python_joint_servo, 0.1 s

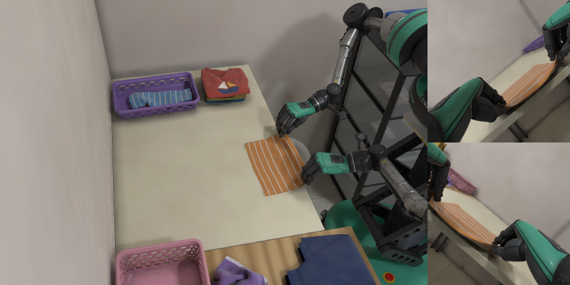R joints 26 79 -59 132 -35 -43 102, 468 -208 796, 56 11 -82, 80 17 57, 0, tips 17 41 126, 23 54 127, 3 47 126, -12 47 122, -28 49 109. L joints 77 35 -111 124 -20 -80 103, 461 -7 797, 55 -14 -82, -80 19 -57, 0, tips 16 -38 125, 23 -50 126, 3 -47 125, -12 -47 122, -28 -49 109. Torso joints 198. Base. Camera 918 780 1772, -14 -70 -69, -98 20 0
right.servo_j([0.459, 1.371, -1.035, 2.307, -0.619, -0.751, 1.781])
right.gripper.move(0.000)
right.move_thumb(0.017, 0.041, 0.126)
right.move_index(0.023, 0.054, 0.127)
right.move_middle(0.003, 0.047, 0.126)
right.move_ring(-0.012, 0.047, 0.122)
right.move_little(-0.028, 0.049, 0.109)
left.servo_j([1.347, 0.617, -1.931, 2.170, -0.343, -1.388, 1.799])
left.gripper.move(0.000)
left.move_thumb(0.016, -0.038, 0.125)
left.move_index(0.023, -0.050, 0.126)
left.move_middle(0.003, -0.047, 0.125)
left.move_ring(-0.012, -0.047, 0.122)
left.move_little(-0.028, -0.049, 0.109)
torso.move(0.198)
base.move(0.000, 0.000, 0.000)

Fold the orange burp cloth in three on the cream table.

right.servo_j([0.552, 1.378, -1.022, 2.327, -0.315, -0.730, 1.579])
right.move_thumb(0.018, 0.068, 0.114)
right.move_index(0.020, 0.038, 0.120)
right.move_middle(0.005, 0.040, 0.122)
left.servo_j([1.415, 0.631, -1.894, 2.191, -0.161, -1.339, 1.752])
left.move_thumb(0.018, -0.063, 0.114)
left.move_index(0.019, -0.035, 0.119)
left.move_middle(0.004, -0.042, 0.122)
